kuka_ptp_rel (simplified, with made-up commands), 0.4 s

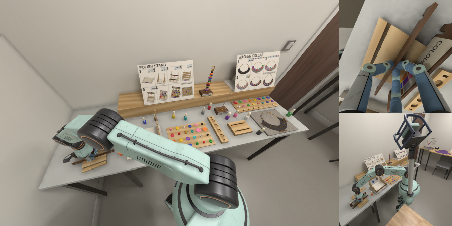R joints -30 63 60 -3 52 54, 558 328 830, 0 0 -100, 93 -38 0, 0, tips 0 -11 145, 6 5 144, -4 4 145. Torso joints 307. Base. Head -43 49. Camera 27 157 1557, 48 -45 -75, -68 -73 0

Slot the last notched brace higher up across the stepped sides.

PTP_REL {A1 1.27, A2 -10.01, A3 9.45, A4 0.16, A5 0.43, A6 -1.14}
GRIP(32.9)
